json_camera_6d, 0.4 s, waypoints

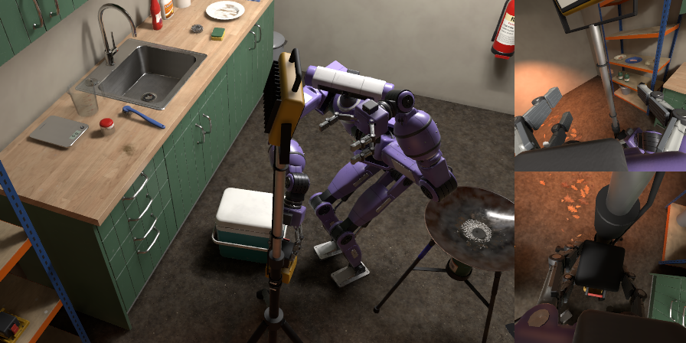R 91 275 1775, -18 95 24, -94 -24 24, 75. L 223 -85 1441, -82 51 -27, -55 -58 60, 128. Camera 2418, 0 -71 -70
{"right": {"position": [0.091, 0.275, 1.775], "rotation": [-0.288, 0.180, -0.940, -0.940, -0.240, 0.242], "gripper": 0.075}, "left": {"position": [0.223, -0.085, 1.441], "rotation": [-0.145, -0.636, -0.758, -0.553, -0.583, 0.595], "gripper": 0.128}}

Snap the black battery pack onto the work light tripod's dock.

{"right": {"position": [0.092, 0.283, 1.787], "rotation": [-0.288, 0.178, -0.941, -0.940, -0.241, 0.242], "gripper": 0.065}, "left": {"position": [0.223, -0.086, 1.441], "rotation": [-0.147, -0.631, -0.762, -0.554, -0.586, 0.592], "gripper": 0.128}}
